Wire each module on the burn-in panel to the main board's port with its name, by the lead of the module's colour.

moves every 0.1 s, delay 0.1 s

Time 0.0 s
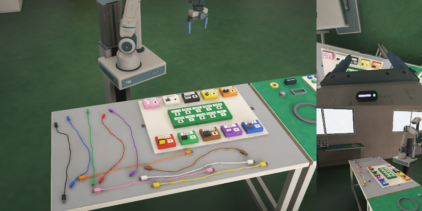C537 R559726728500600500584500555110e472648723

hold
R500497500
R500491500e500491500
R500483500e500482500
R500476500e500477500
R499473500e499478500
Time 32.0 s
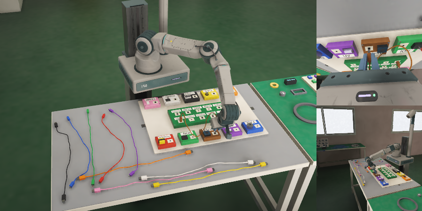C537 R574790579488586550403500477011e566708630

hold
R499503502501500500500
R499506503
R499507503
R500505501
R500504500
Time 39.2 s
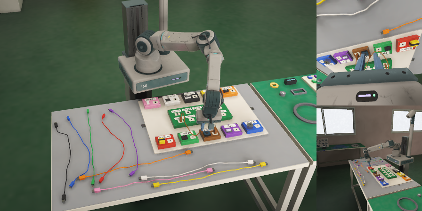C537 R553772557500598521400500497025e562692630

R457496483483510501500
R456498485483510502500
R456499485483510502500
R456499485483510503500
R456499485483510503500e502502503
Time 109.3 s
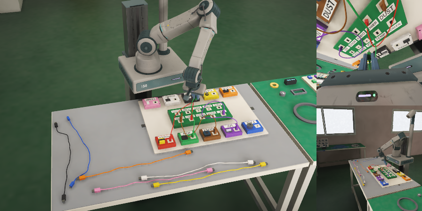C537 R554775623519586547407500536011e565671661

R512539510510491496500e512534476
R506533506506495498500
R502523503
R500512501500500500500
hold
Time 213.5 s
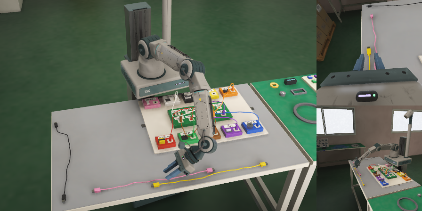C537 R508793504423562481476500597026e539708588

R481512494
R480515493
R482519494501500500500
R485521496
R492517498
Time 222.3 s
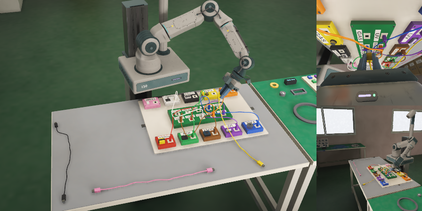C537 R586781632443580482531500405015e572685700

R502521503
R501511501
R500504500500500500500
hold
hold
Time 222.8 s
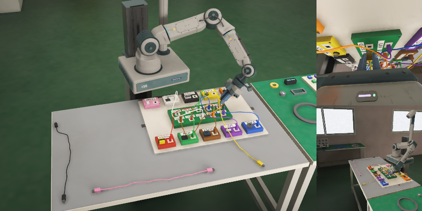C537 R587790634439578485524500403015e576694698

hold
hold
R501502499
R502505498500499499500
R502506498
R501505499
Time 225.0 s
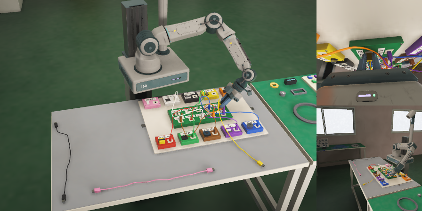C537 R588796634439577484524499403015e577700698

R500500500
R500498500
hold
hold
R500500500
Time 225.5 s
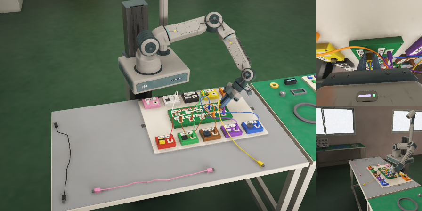C537 R588796634440579485525500403015e577698698

hold
hold
hold
R500500500500500500514
hold
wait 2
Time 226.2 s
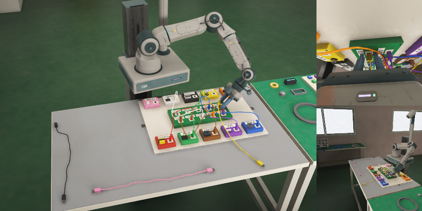C537 R588796634440579485525500403029e577698698

R502496500
R509487501
R518476499
R526465495500502498500
R529461489501504495500
R526466482502507489500
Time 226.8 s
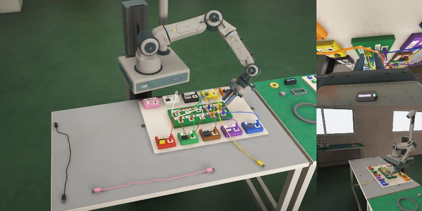C537 R596785633442580486523499403029e576693694

R521474476503510485500
R516480472503511484500
R513484469502511483500
R511488466501511483500
R508490464500511483500
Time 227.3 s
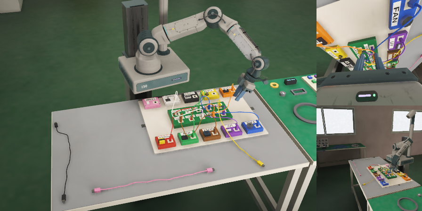C537 R606773619463593498505500400029e573682679

R506493463500511483500e493488475
R505495463499511483500
R504497462498512483500
R502498462498511483500
R502499462497511483500
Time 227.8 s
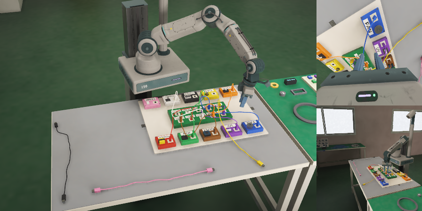C537 R609771600492600501485500401029e569676667

R501499462496511483500
R502499463495511484500
R501500462495511484500
R502501463495511484500e492496481
R502502462494511484500
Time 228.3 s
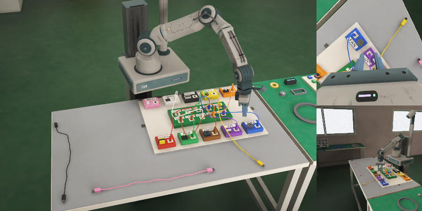C537 R610770580521598492466500406029e564673655

R503504463493511484500
R503506463492511485500
R503508464491511485500
R504510465491511485500e492504478
R504513466491511485500e494508477
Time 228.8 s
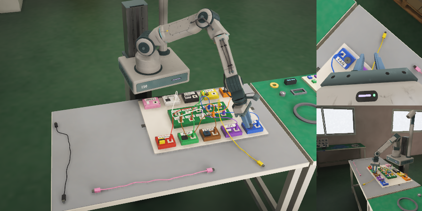C537 R611773561543586473448500415029e560673644

R505517468490511486500e498514479
R505520471490511487500e507523487
R505524475490511488500
R507527477489510489500
R508529482491508491500
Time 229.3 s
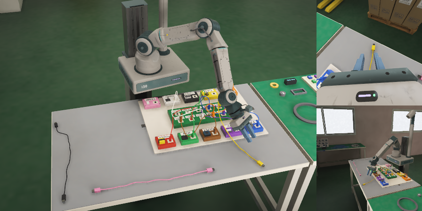C537 R613784546553569451432500427029e565687639

R507526488494504495500
R505518493
R503509497499500499500
hold
hold
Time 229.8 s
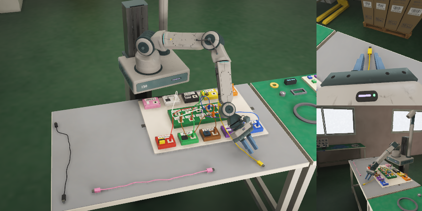C537 R615793541554562443428500431029e569699640

hold
R506505493500503500500
R513512485500506500500
R517521481500508501500
R516525482500508501500
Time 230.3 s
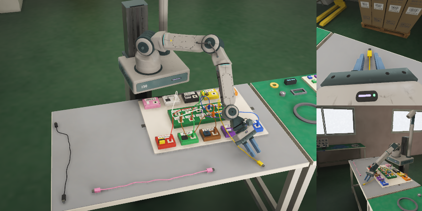C537 R620798536550562440423499436029e569705637

R510522488500506500500
R505516495
R501507499
hold
hold
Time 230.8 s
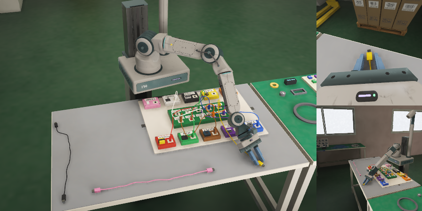C537 R623805533547562437420499440029e569713634

hold
R500500500500500500471
hold
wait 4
R498489503
R496477506
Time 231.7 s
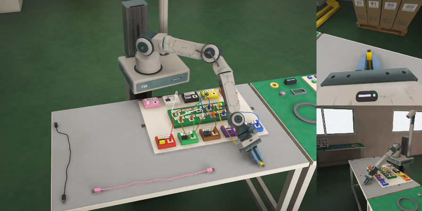C537 R623805533547562437420499440015e569712635

R494462510503497503500
R492457514506495505500
R492463511506495505500
R495478510505496504500
R497487507504496503500
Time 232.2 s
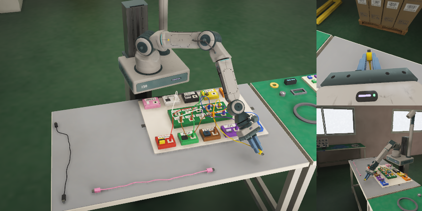C537 R619788539546568444423499436015e560688630

R497488507504496503500e479479485
R496488507504497503500e475481481
R496491507503497503500e467483473
R496491506503497502500
R495484508503496503500
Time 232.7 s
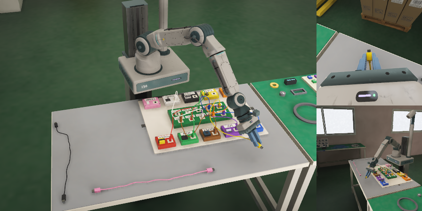C537 R618782542545574450427499431015e545679618

R495476514504494505500
R494473520506493506500
R493474525508492507500
R491474534509491509500
R489473543510489511500
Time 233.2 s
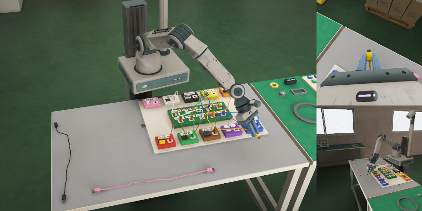C537 R615770551542583462435499424015e521673606

R487476550510488512500
R486483553510488513500
R487490554509489513500
R487496555508489514500
R487500556508488514500
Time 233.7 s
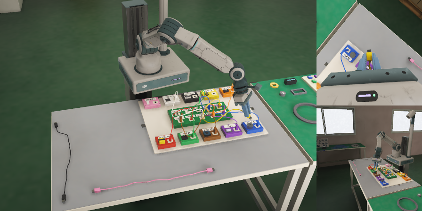C537 R607760576528594483452499412015e514665608

R487502557508488515500
R487502557507489515500
R487502557506489515500
R486503557505489515500
R486502556504489515500
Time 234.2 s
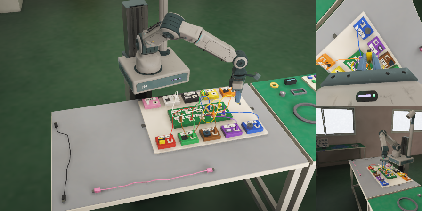C537 R600760604505600498471500404015e519662613

R486501555504489516500
R486501555503488516500
R486502555503488516500
R486503555502489515500
R486506554501489515500
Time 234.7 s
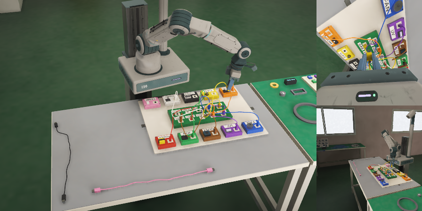C537 R593761633477597502492500400015e531662620

R486511552500489516500
R487517550500489516500
R487523547499490515500
R489531541499490514500
R491537533498490514500
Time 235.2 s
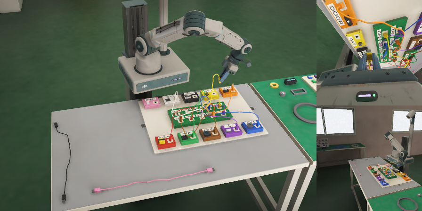C537 R586769658452588494512500401015e550671630

R494542523498491512500
R495541515498492509500
R497533507499496505500
R499522503
R500511500
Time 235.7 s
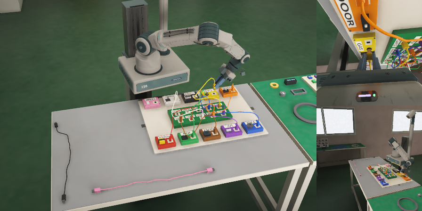C537 R583788668439578485524500403015e563687636

hold
hold
hold
hold
hold
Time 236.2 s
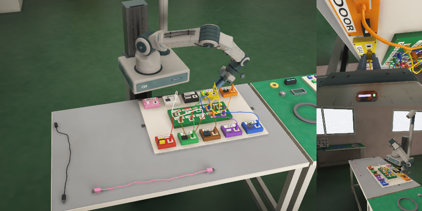C537 R584790668440578485524500403015e564688636

hold
hold
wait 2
R501504500501499500500
R501508500
R501509500
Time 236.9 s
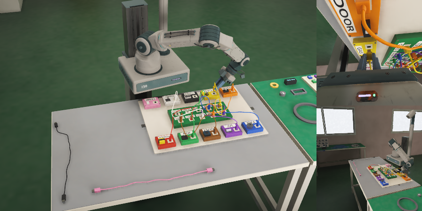C537 R584791668440578485525501403015e564689636

R501507500
R500506499
R499505499
R500503500
R500502500
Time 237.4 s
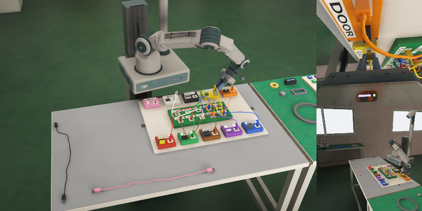C537 R584794667440578485524501403015e565691636

hold
hold
R499506500
R499511500
R499513500
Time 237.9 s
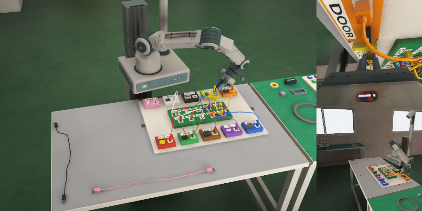C537 R584796668439578485524501403015e566692636

R499513500
R499512500
hold
hold
R499505500
R499499500
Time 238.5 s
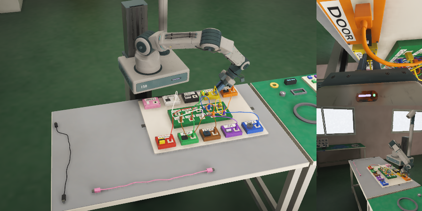C537 R584796668439577485525501403015e566693636

R499498500
hold
hold
R500500500
hold
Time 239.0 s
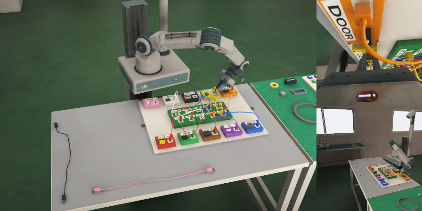C537 R584796668440579485524501403015e565692636

hold
hold
R499500500500500500514
hold
hold
hold
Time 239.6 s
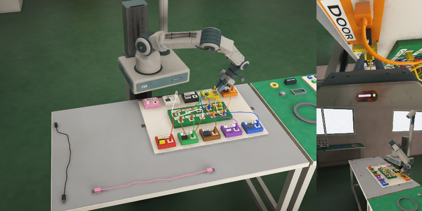C537 R584796668440578485525501403029e565692636

R503496500
R509487501
R516475500
R522464495500500499500
R522459485501500497500
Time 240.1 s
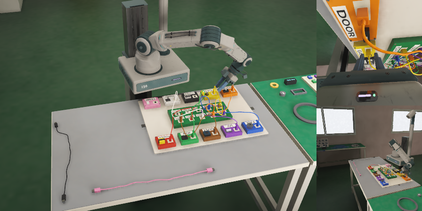C537 R588789667440579485524501403029e565690637

R516461472502500492500
R506468461503500488500
R497476454503500486500
R491484450503500486500
R487491449504500485500
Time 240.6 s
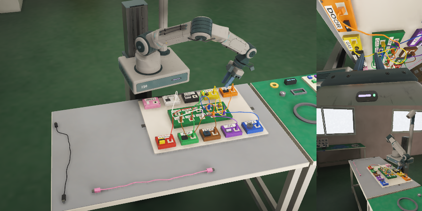C537 R593772647457590489525500403029e548672626

R483496448504500485500
R481498449504500486500
R481499450503500486500
R481499450503500486500e448491477
R481499450503500486500
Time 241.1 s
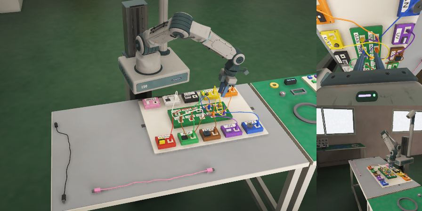C537 R583770621482598496525500403029e521663613

R480500449504500486500
R481499449504500486500
R481499450504500486500
R481499450503500486500
R480500450503501485500
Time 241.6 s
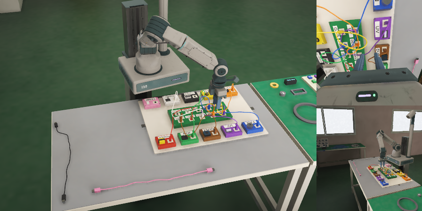C537 R575770598505600502525501403029e500664605

R480500450503501485500
R480499449503500486500
R481499450504500486500
R482500450504500486500
R481500450503500486500
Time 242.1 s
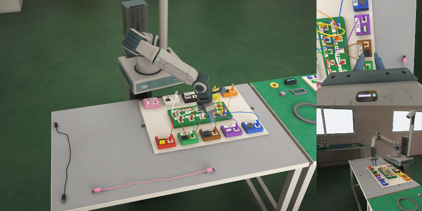C537 R564770569533594509524501403029e470680596

R480500449503500486500
R481500450503500485500
R481502450504500485500
R483505450503500486500
R484509450503500486500
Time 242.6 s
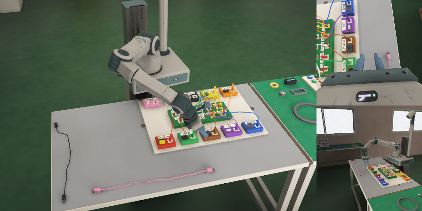C537 R554770543556582514524500403029e456703591

R486515451503500486500
R489524454503501485500
R494532462503501486500
R500538473503500488500
R505537484502500492500
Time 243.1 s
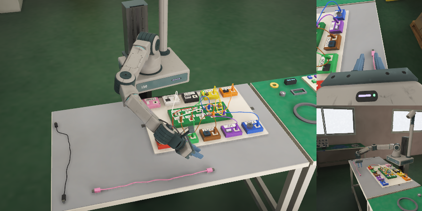C537 R549783522574565519524500403029e464730588

R506530493
R505519498
hold
R501503500500500500500
hold
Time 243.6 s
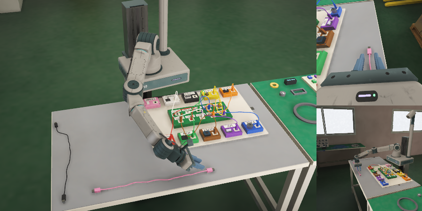C537 R551793520576562519524500403029e470737587

hold
R510504502500500500496
R519511505
R526520507
R524525507
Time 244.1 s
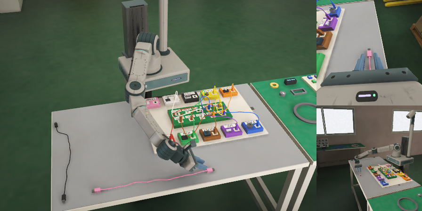C537 R557797522576562519524500403025e474740587

R515523504
R506516501500501499500
R501508500
R500502500500500500500
hold
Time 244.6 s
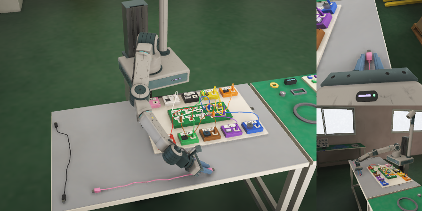C537 R561804523577561519524500403025e478744588

hold
hold
R500500500500500500475
hold
hold
hold
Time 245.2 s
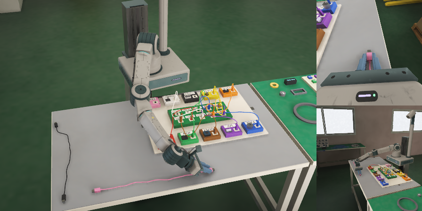C537 R561804523576562519524500403015e479744588

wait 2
R499488501
R498476501500501501500
R495464501499506503500
R492462502499512505500
R489464503499516507500e459456502
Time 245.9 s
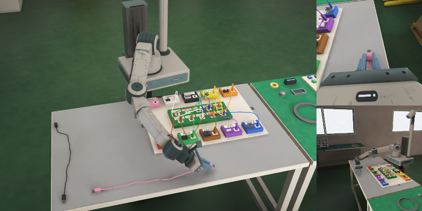C537 R560794523575564514518500402015e467734588

R487471504500517508500e467450504
R486475504500518509500e475447506
R484477505500518509500e481447508
R481478506501518509500e489444509
R479481507502518509500
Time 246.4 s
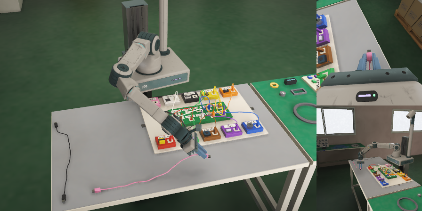C537 R553780525566575491487500401015e455707591

R478482507502518509500
R478484508503518509500
R477486508504518508500
R477487509504518508500
R477489510504517508500
